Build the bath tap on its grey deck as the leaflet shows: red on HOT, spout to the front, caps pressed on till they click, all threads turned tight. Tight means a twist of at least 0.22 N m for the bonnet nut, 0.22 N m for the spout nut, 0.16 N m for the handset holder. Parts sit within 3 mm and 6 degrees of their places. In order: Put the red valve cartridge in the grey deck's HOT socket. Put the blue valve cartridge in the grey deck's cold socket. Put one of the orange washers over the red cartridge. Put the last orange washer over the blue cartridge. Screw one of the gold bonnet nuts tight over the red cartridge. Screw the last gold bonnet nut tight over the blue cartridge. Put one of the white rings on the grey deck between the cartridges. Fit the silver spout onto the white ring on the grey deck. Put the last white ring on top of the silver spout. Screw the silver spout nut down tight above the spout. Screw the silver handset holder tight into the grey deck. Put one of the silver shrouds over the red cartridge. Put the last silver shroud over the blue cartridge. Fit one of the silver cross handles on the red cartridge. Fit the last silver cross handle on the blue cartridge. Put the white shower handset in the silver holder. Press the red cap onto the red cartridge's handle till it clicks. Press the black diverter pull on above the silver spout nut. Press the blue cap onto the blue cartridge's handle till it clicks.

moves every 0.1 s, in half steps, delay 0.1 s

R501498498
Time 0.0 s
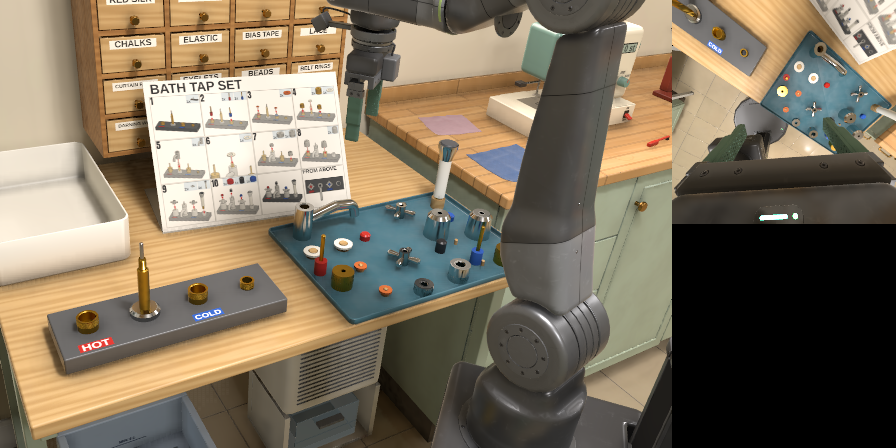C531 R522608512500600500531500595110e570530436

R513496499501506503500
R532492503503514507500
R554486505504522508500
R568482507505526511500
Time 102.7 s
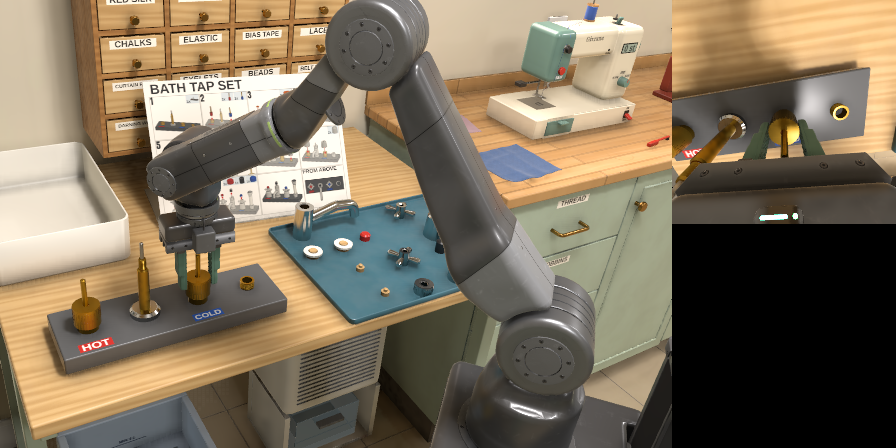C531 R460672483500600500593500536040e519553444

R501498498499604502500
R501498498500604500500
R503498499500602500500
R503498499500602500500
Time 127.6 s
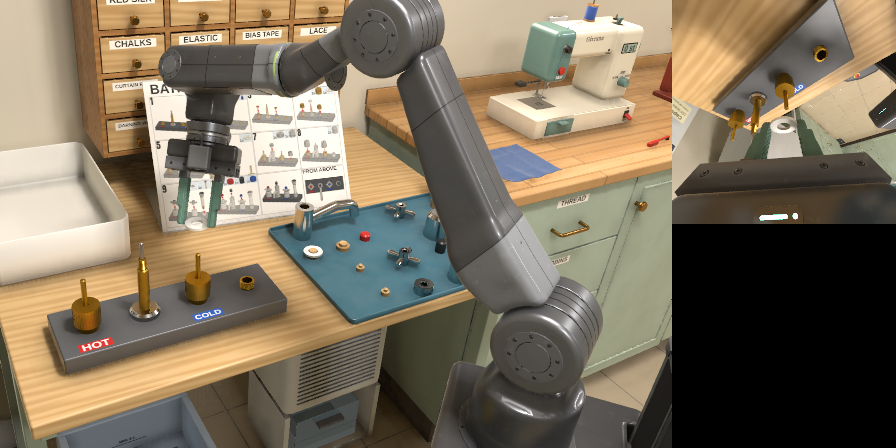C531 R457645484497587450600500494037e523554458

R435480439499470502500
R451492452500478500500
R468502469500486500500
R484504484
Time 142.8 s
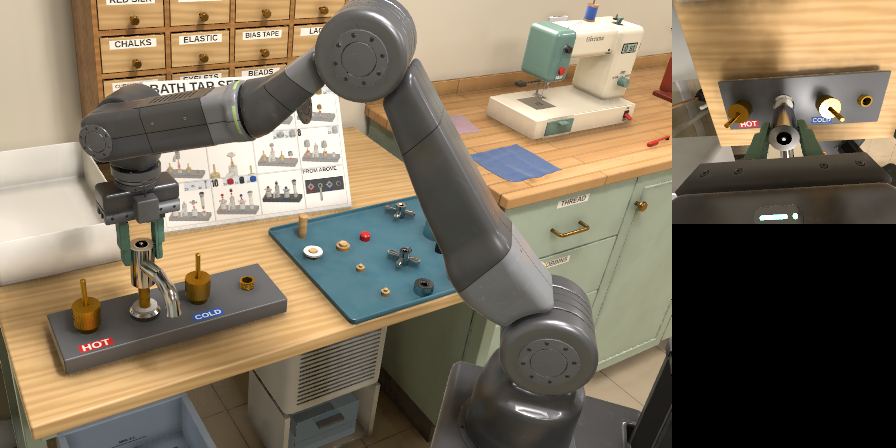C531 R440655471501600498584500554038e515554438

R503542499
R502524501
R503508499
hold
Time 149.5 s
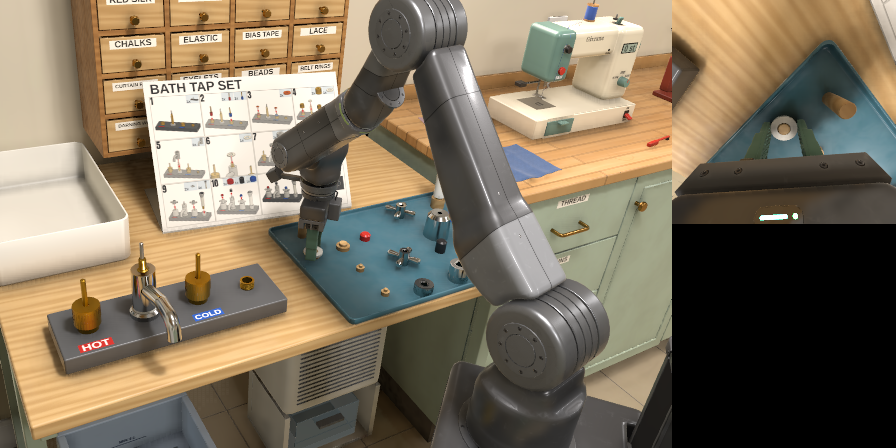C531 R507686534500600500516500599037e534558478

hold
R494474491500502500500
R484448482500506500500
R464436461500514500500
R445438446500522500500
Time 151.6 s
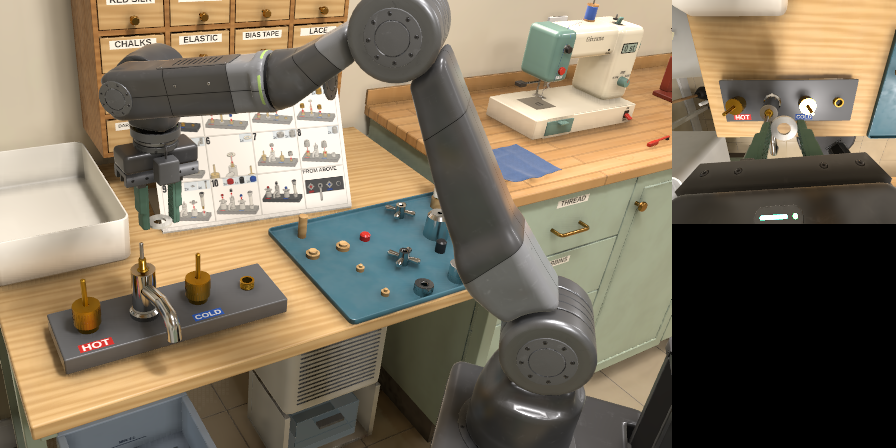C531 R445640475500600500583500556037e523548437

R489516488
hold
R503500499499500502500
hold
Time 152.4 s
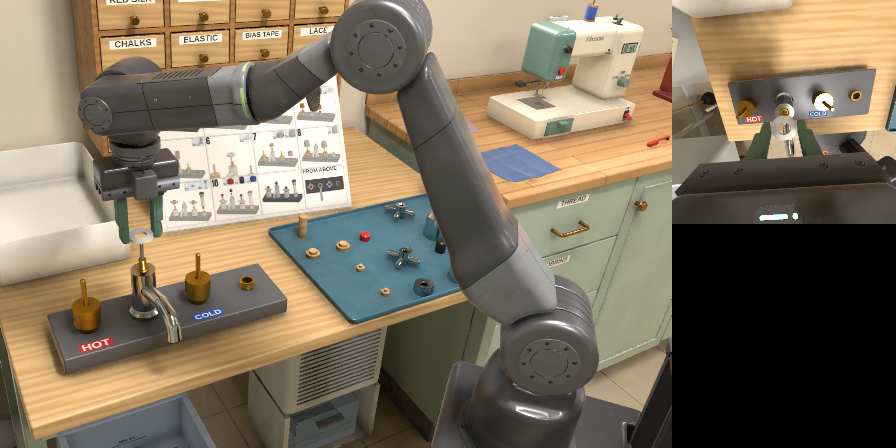C531 R440645471500600500586500551037e519551436

R503558499
R503542499
R503526499
R503510499
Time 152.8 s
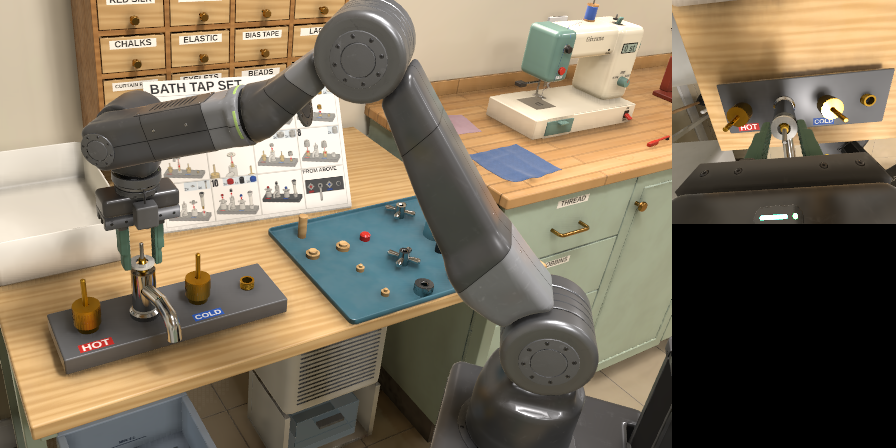C531 R440657471500600500586500551037e515554437

hold
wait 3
R502500501
hold
hold
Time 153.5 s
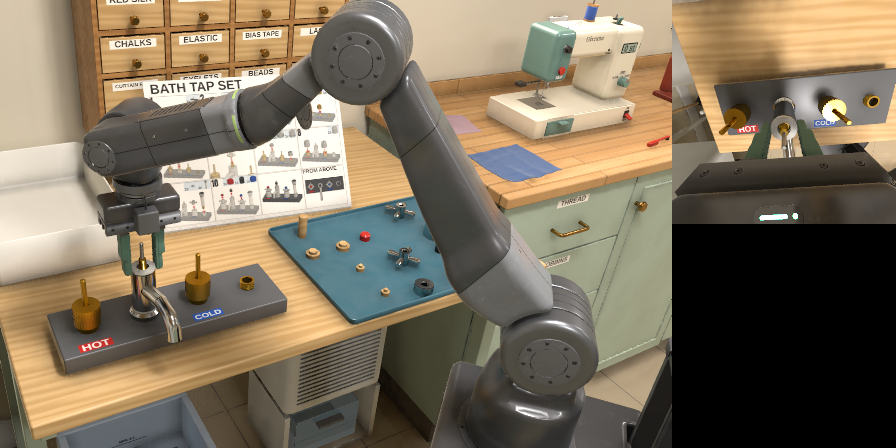C531 R441658471500600500586500551037e515555437

hold
R502498501500500500514
hold
hold
hold
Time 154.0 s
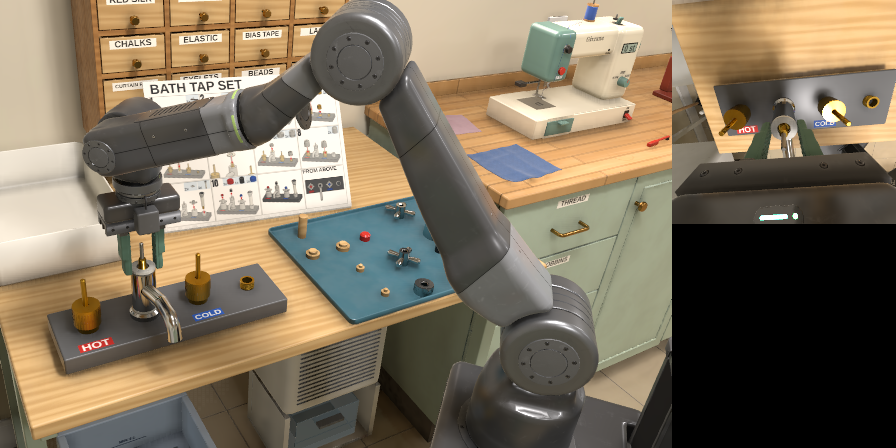C531 R440658471500600500586500551037e514555438

hold
hold
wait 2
R503472499
R503442499
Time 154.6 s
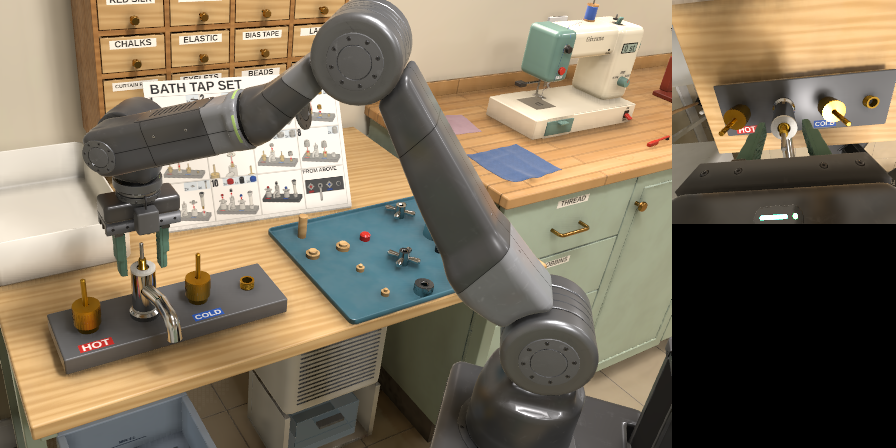C531 R440658471500600500586500551051e514555438

R513418502
R527410506500500500497
R549420517
R572442525
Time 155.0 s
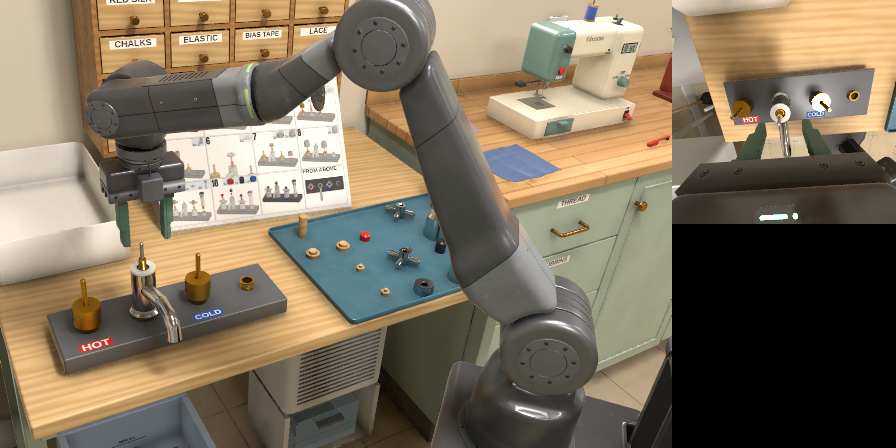C531 R443642472500600500586500551051e522549436

R591470530
R598494530
R600512531
R597522532
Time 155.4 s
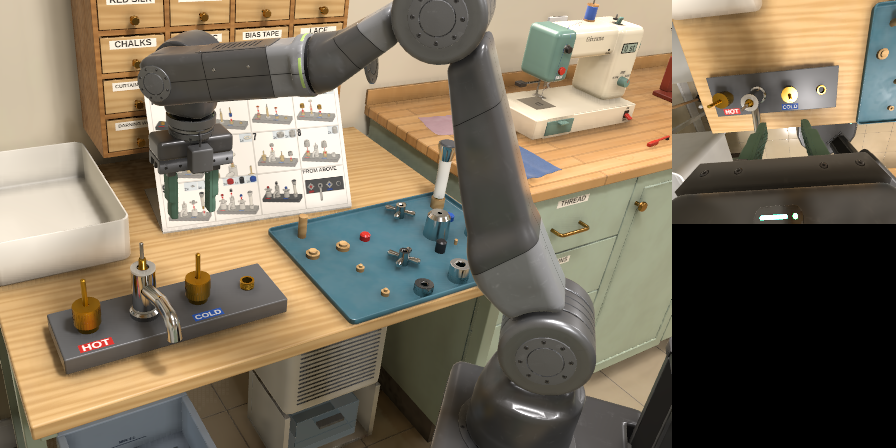C531 R459635477499600500586501551048e537540437

R595528531
R595530531
R597530532
R595530531
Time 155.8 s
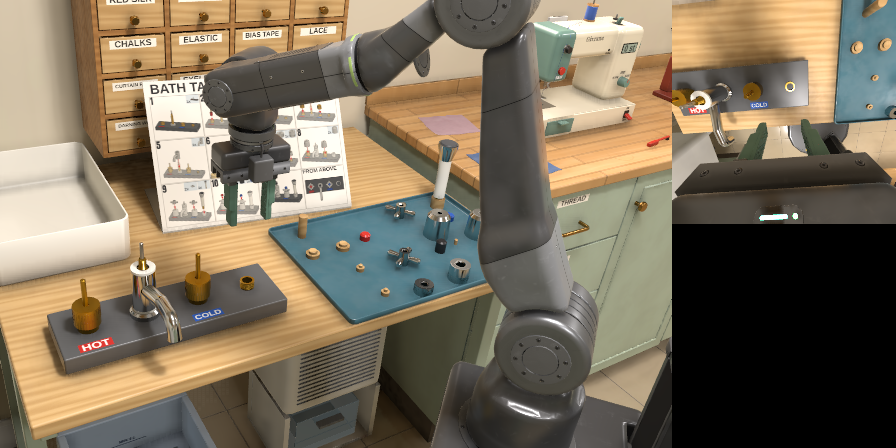C531 R482641485500600500586500551048e548536438

R595530531
R595530531
R596530529
R595532528
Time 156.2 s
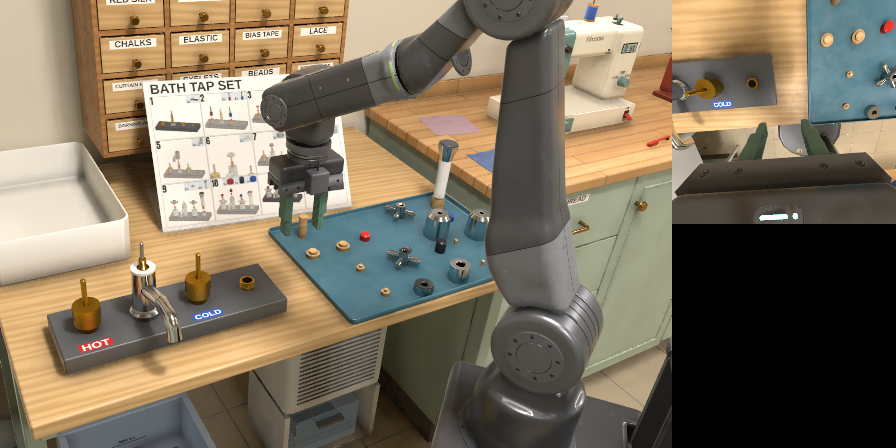C531 R503648492500600500586501551048e556534440

R593532530
R595530531
R595530531
R595532531
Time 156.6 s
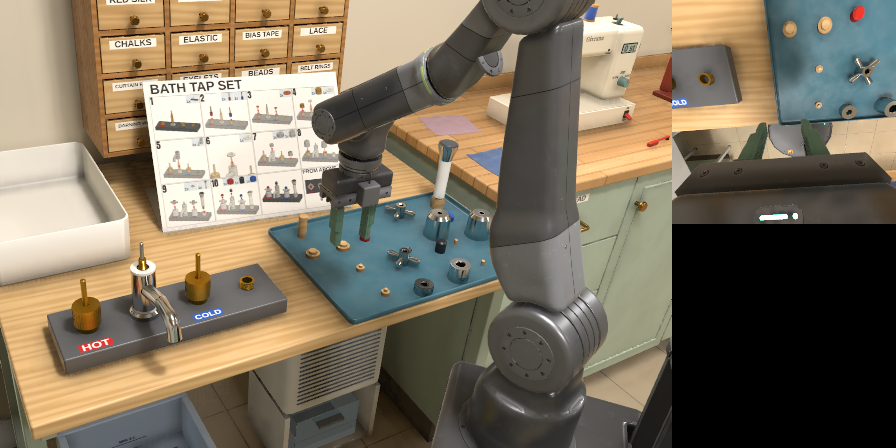C531 R524655499499600500586501551048e561533443

R593534530
R592534531
R591536530
R586538527
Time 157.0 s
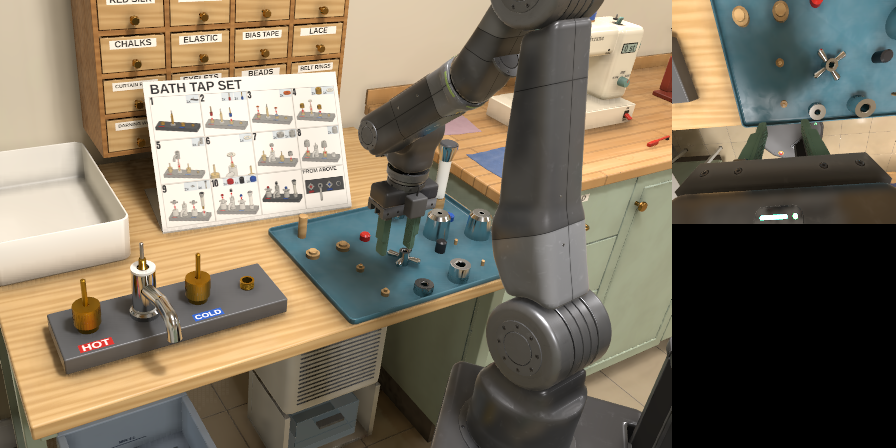C531 R545663506499600500586501551048e565534449

R565536522
R541530514
R518518505
hold
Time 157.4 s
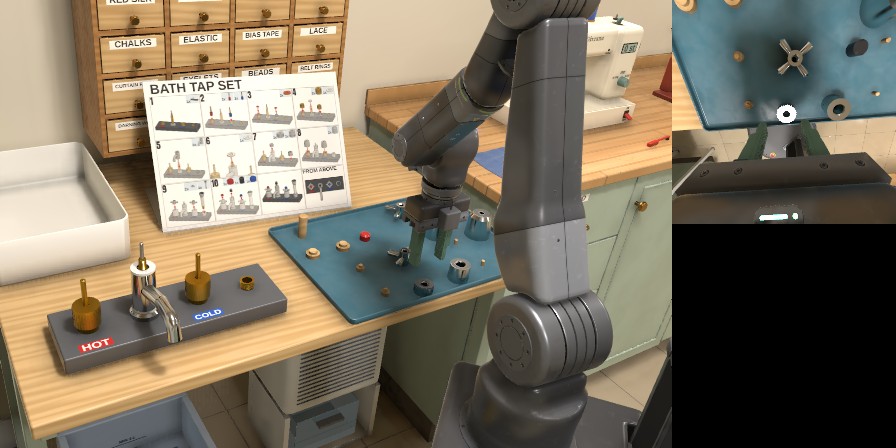C531 R559670511499600500586501551048e566536458

hold
hold
hold
hold
hold
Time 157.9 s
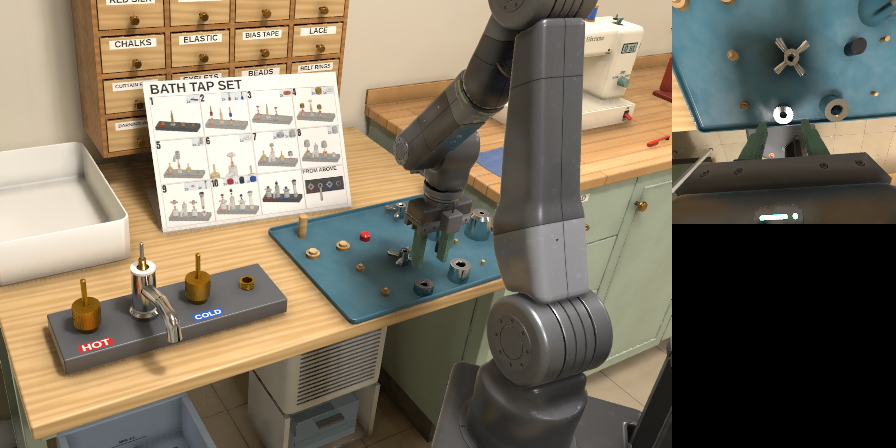C531 R560672511500600500586500551048e566537459

R497500498
hold
hold
hold
R501518498
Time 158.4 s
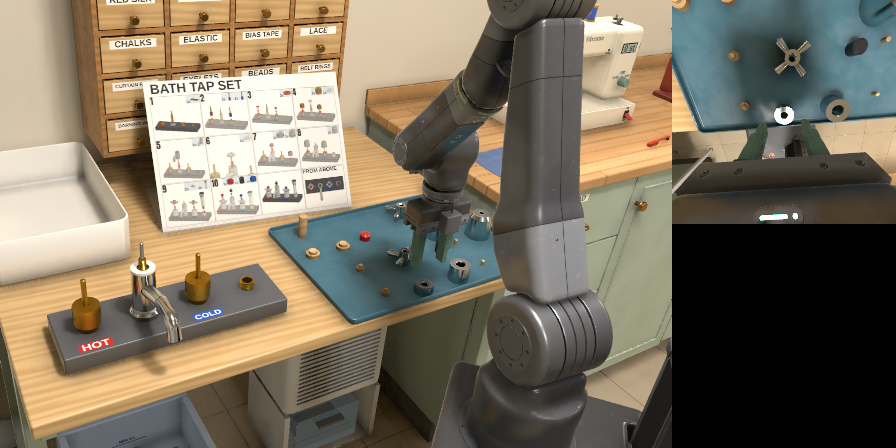C531 R560672511500600500586500551048e566537459

R502540497
R499552497
R498554499
R501546498
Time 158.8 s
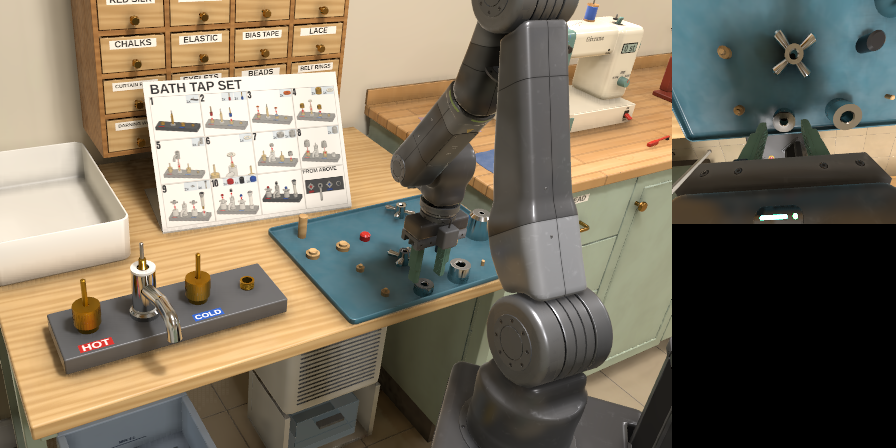C531 R560681511500600500586500551048e563540465

R501532498
R499514497
hold
hold
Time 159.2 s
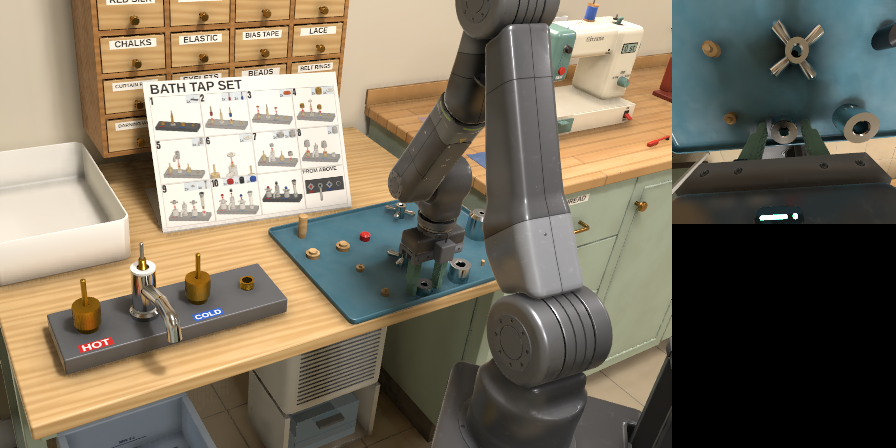C531 R560687511500600500586500551048e560544472

R501498498500500500460
R501500498500500500460
R501500498500500500460
hold
R498498499500500500467
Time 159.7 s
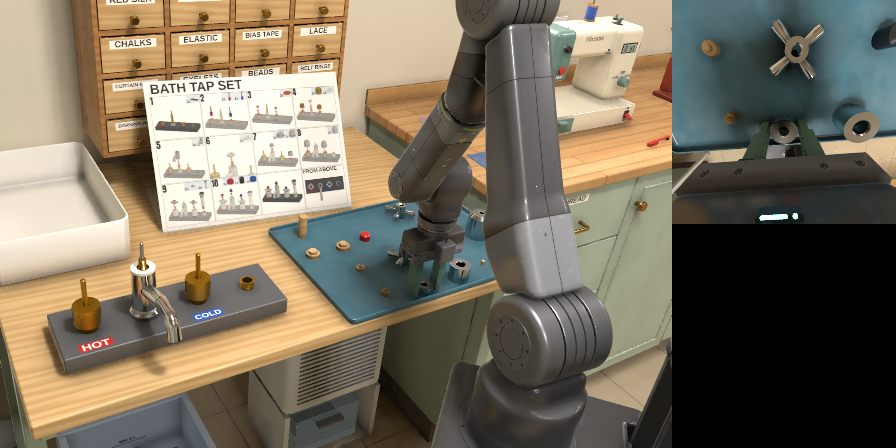C531 R560687511500600500586500551033e560544472

hold
hold
hold
R492476494502498501500
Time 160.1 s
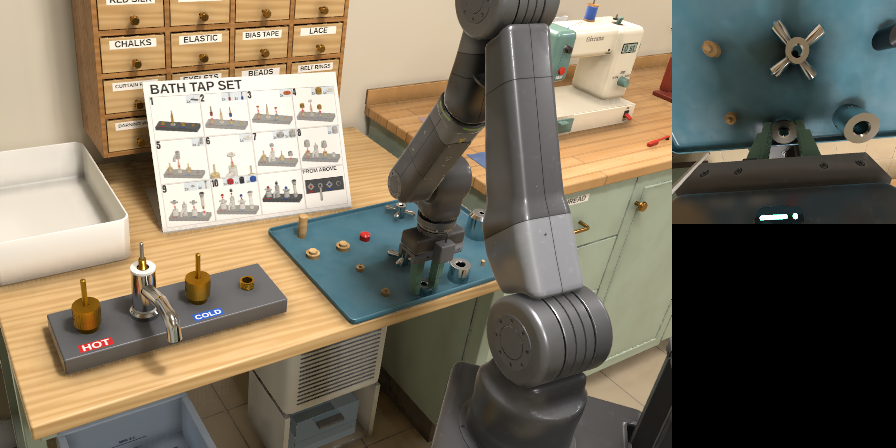C531 R560687511500600500586500551033e560544472

R480454491502494501500
R453446480500486500500
R426450474500478500500
R412454469500476500500
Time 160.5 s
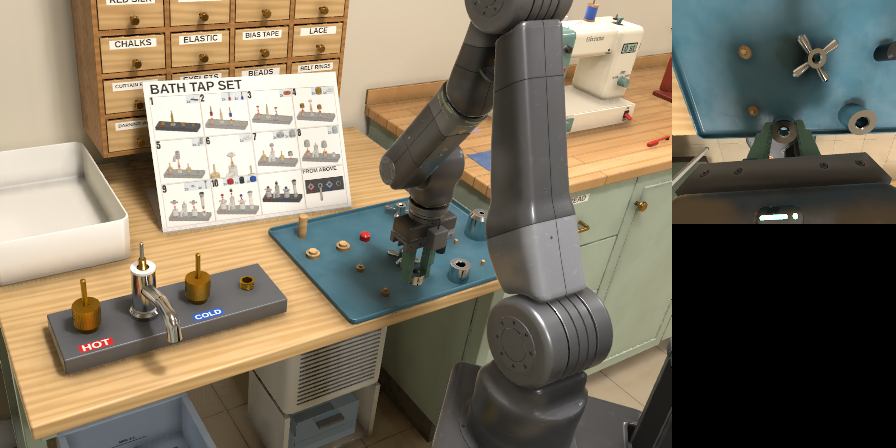C531 R554679509500600500583500556033e560540464

R408460469500476500500
R408464469499474502500
R406466468499472502500
R406466468499474502500
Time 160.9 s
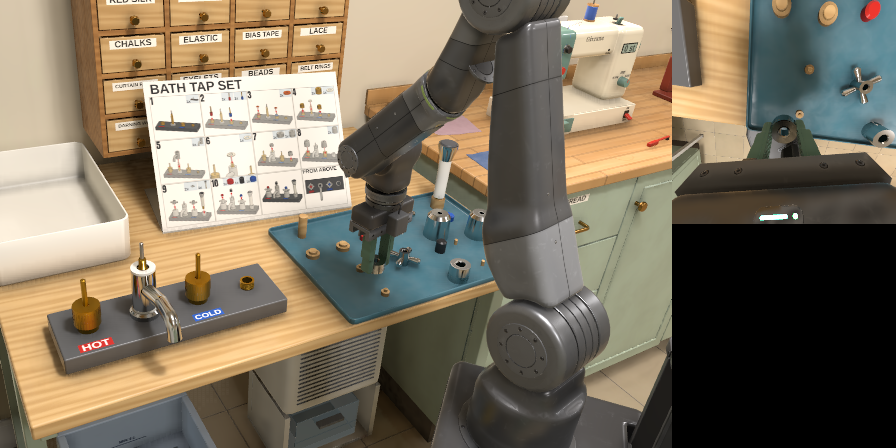C531 R535670502500600500571500571033e556536452

R406468468500474500500
R406468468500474500500
R406468468499474502500
R406466468499474502500
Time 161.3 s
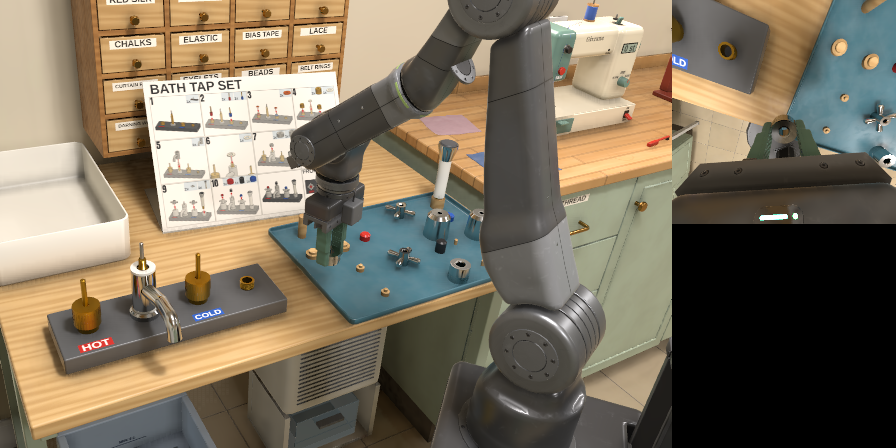C531 R511662494501600501553499585033e552536446

R408466469499474502500
R408468469499474502500
R406468468499474502500
R406468468500474500500
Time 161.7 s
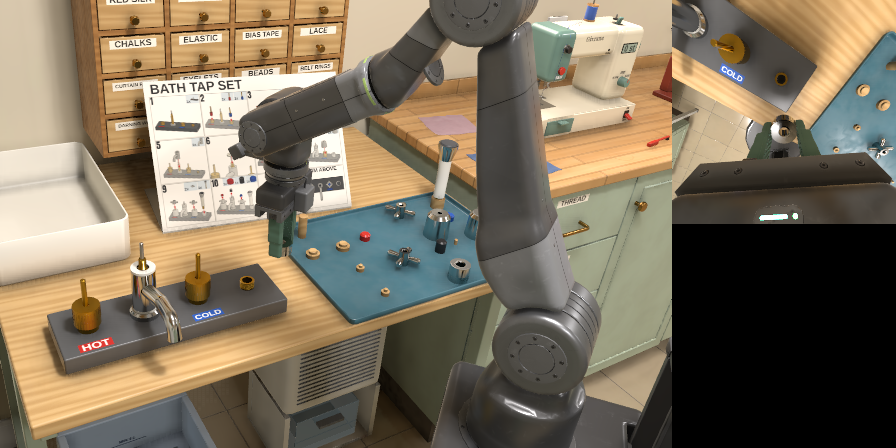C531 R490655488500600500535500594033e546537442

R408468469500474500500
R408466469499474502500
R408466469499474502500
R409468467502474501500
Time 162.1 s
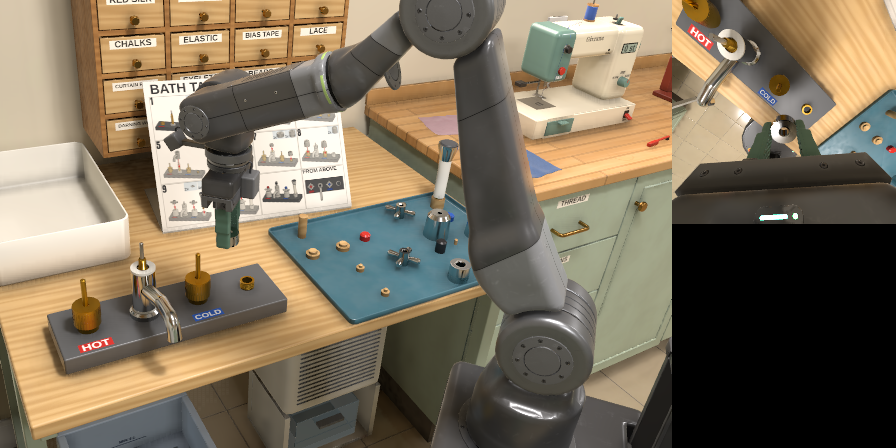C531 R469648481500600500516500599033e538540439

R409470467502474501500
R409474467499474502500
R414478470499474502500
R433490478499480502500
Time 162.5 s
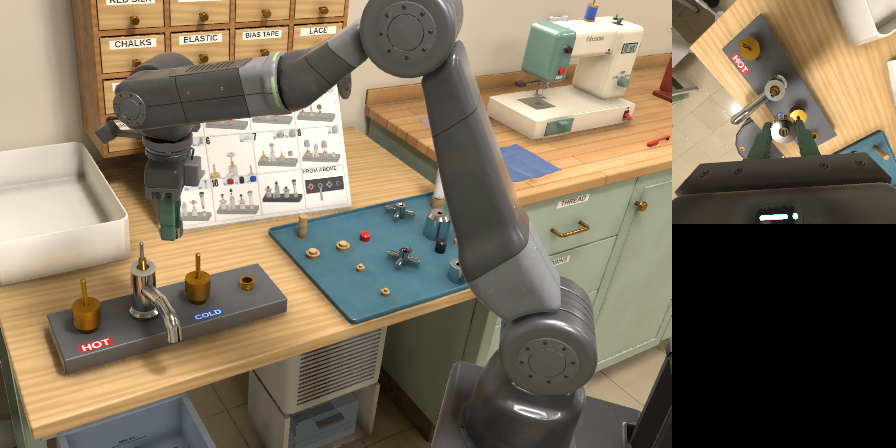C531 R449642474500600500496500600033e527546437

R455502484500488500500
R478504493500494500500
hold
hold
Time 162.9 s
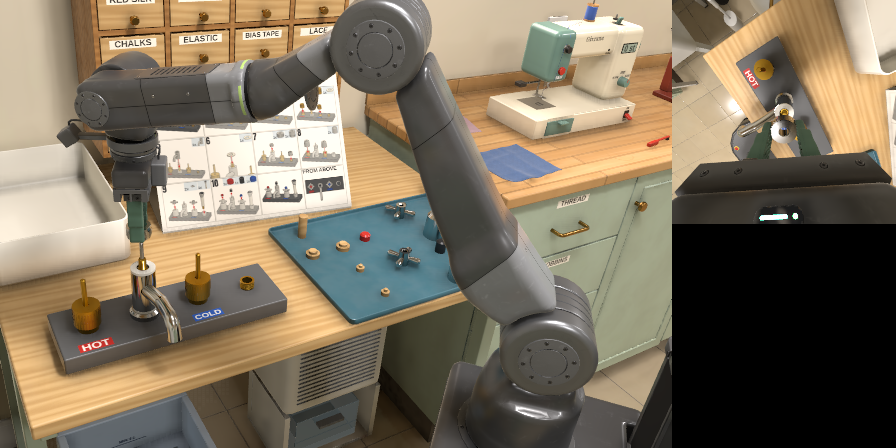C531 R440642471501600500487500599033e519550436

hold
hold
R503498499
R504498501
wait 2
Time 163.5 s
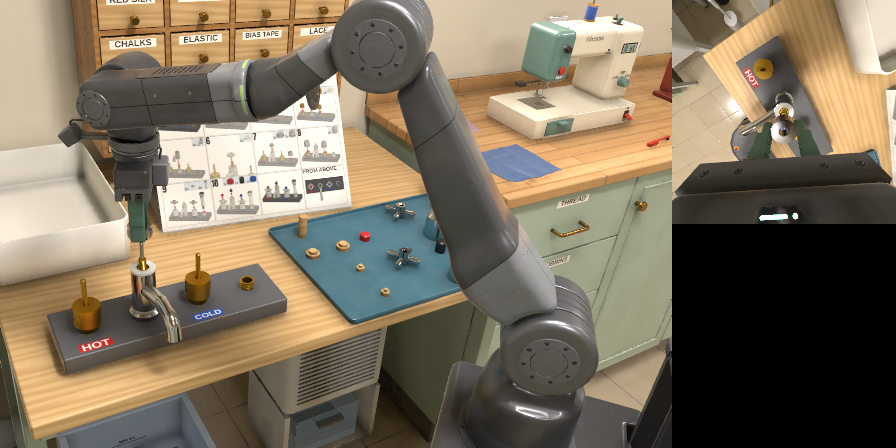C531 R440642471500600500487500599033e520550436

hold
R503518499
R506540499
R503552499
R503550499
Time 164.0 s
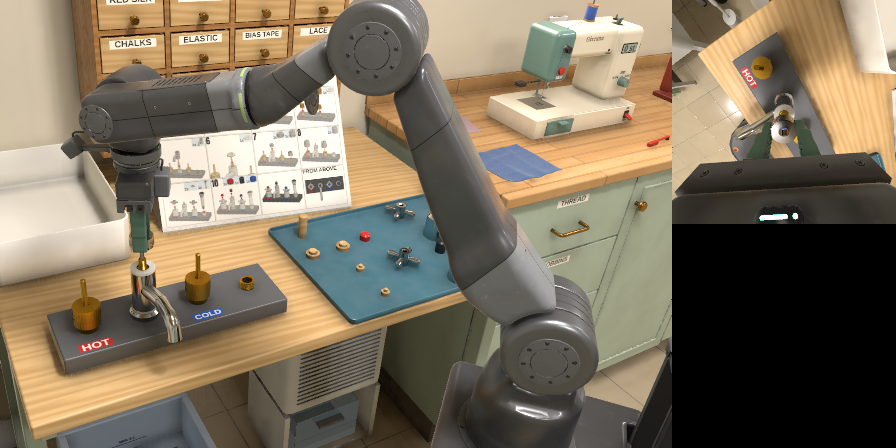C531 R441648471501600500487500599033e519551437

R503538499
R503524499
hold
R503502499500500500500
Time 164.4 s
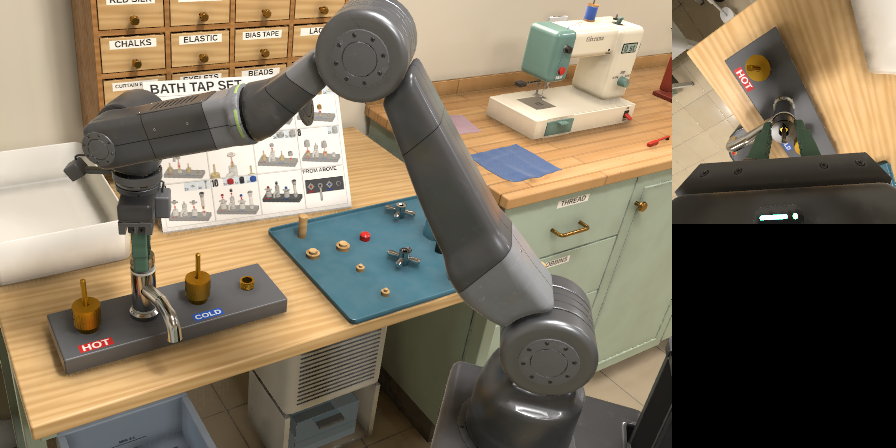C531 R441656471500600500487500599033e516554437

hold
hold
R503500499500546500500
R504500498500590500500
R504500498500606500500
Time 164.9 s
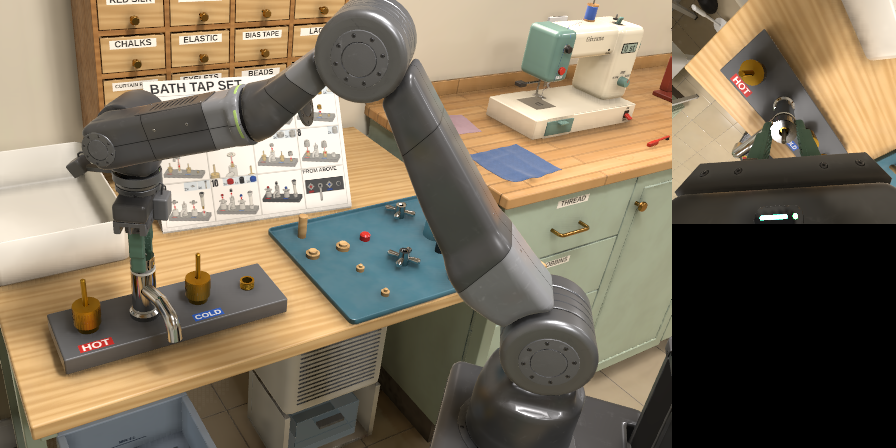C531 R441656471500600500511500599033e516554437

R504500498500606500500
R504500498500606500500
R504500498500608500500
R503500499500608500500
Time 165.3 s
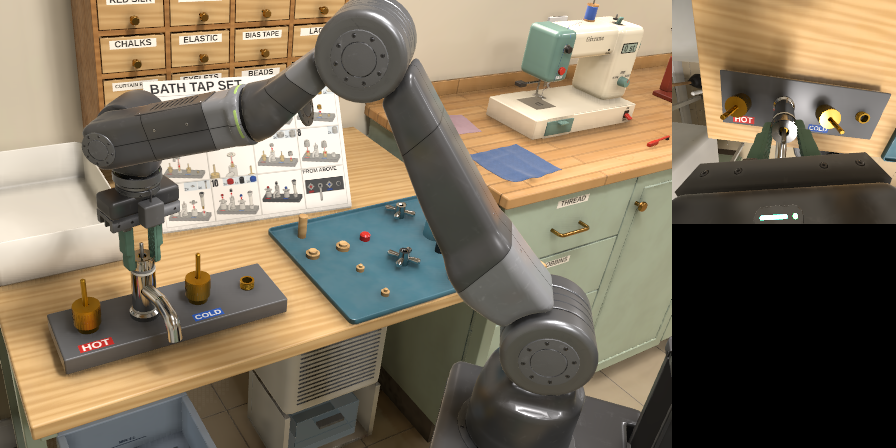C531 R441656471500600500579500561033e516554437

R503500499500608500500
R503500499500608500500
R503500499500606500500
R503500499500606500500
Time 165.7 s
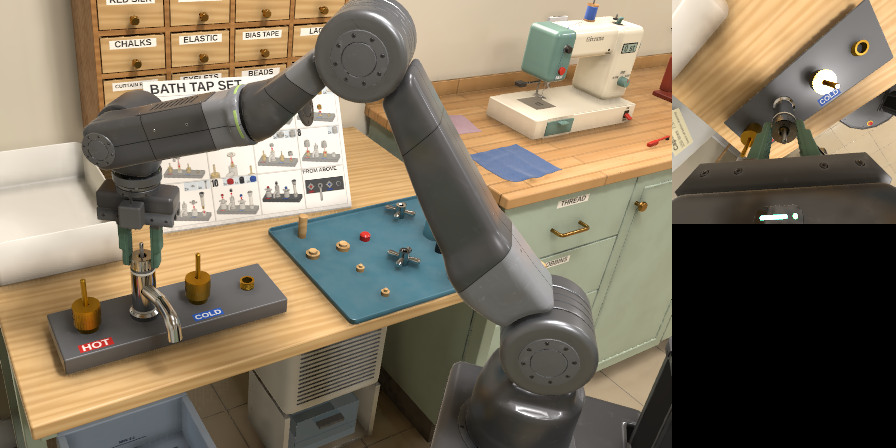C531 R440656471500600500600500494033e516554437

R503500499500606500500
R503500499500606500500
R503500499500606500500
R503500499500606500500
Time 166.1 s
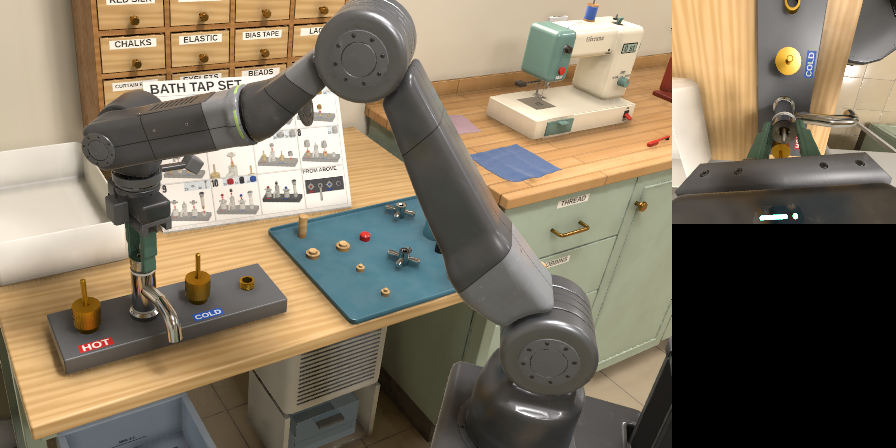C531 R440656471500600500565500424033e515554437

R503498499500600500500
R503498499500562500500
R503498499500522500500
hold
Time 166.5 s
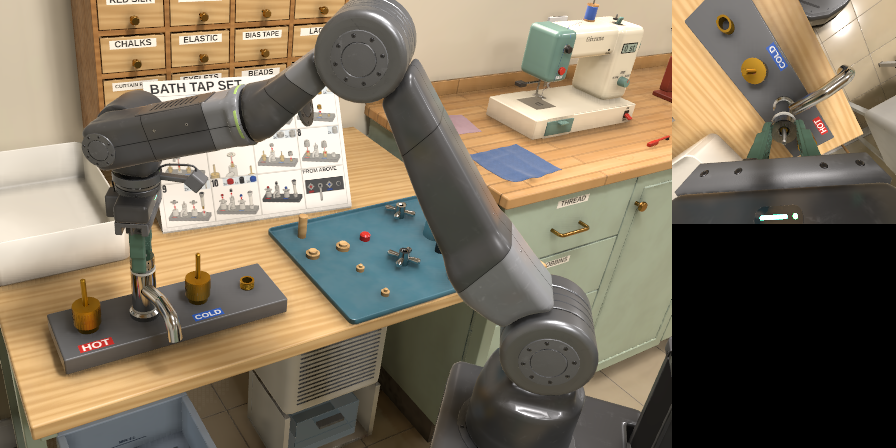C531 R440656471500600500502500400033e516554437

hold
R503500499500498500510
hold
R503500499500500500500
hold
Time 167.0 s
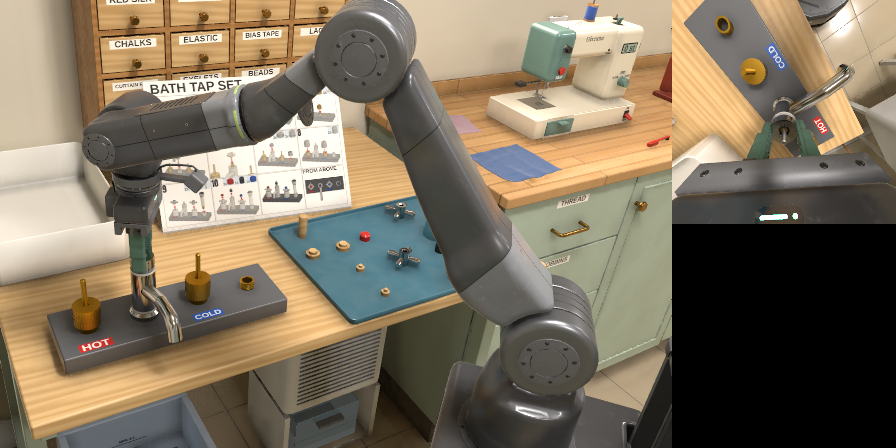C531 R440656471500600500502500400033e515554437

hold
R500498500
R500498500500492500500
R503498499500456500500
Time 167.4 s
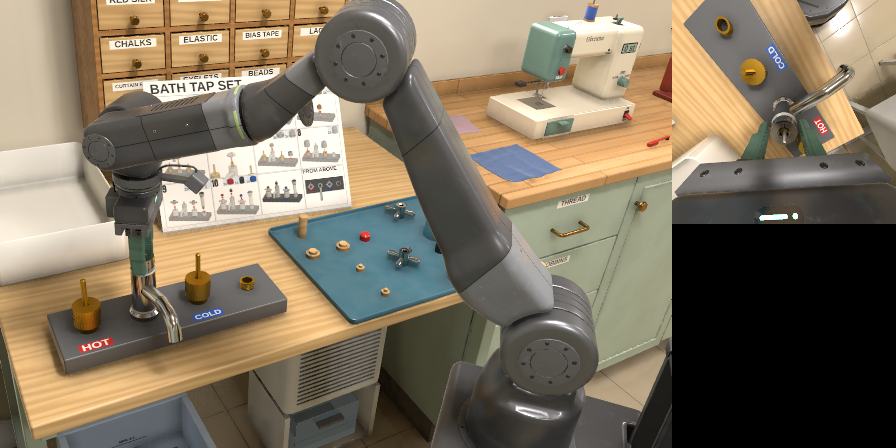C531 R441656471500600500502500400043e515554437

R503498499500418500500
R503498499500402500500
R503498499500398500500
R503498499500396500500
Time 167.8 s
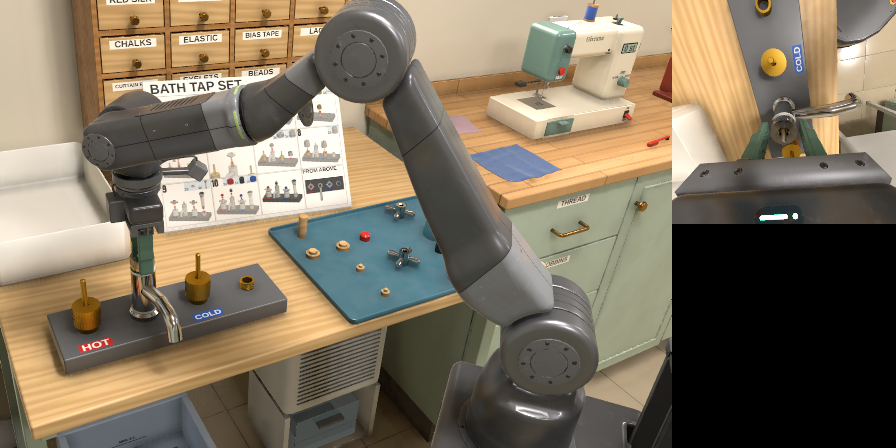C531 R441656471500600500551500414043e515554437

R501498498500396500500
R500498500500398500500
R502498501500398500500
R503498499500398500500
